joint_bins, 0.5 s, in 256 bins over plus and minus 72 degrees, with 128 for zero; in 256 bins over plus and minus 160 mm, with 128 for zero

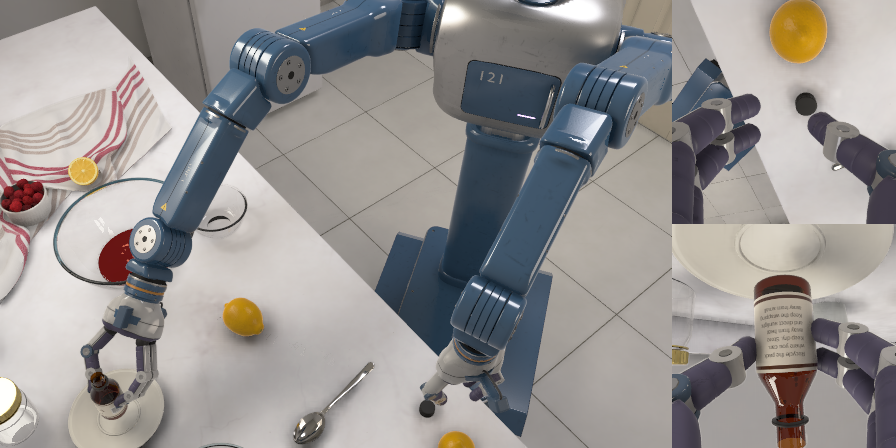R joints 109 23 54 -93 11 -17, 833 -448 986, 81 -5 -58, 3 100 -5, 33, tips 0 -25 145, 12 25 146, -12 27 147. L joints 118 -18 51 11 -67 141, 664 47 999, -4 -3 -100, 63 -77 0, 33, tips 0 25 145, 12 -24 147, -12 -24 147. Torso joints 771. Camera 1126 28 1887, -61 -23 -76, -34 94 0

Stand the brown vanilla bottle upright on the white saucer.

123 126 122 109 125 159 38 128 128 128 128 128 128 128 128 128 128 128 128 128 128 128 65 128 128 128 128 128 128 128 128 128 128
